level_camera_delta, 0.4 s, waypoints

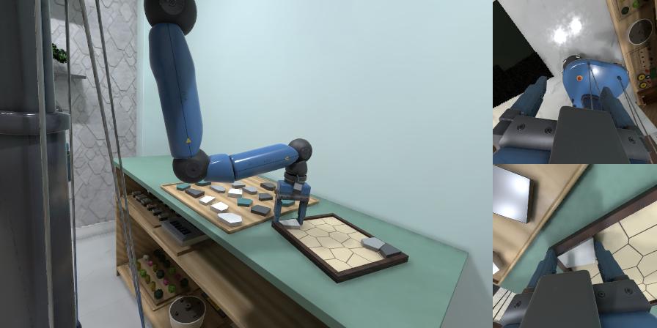R 172 341 749, 0 100 0, 100 0 9, 67. L -644 315 847, 0 100 0, 100 0 6, 94. Base. Camera 1133, 2 23 97, 99 -11 0

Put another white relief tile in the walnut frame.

R500490501500500500500 L500500500 B500500500
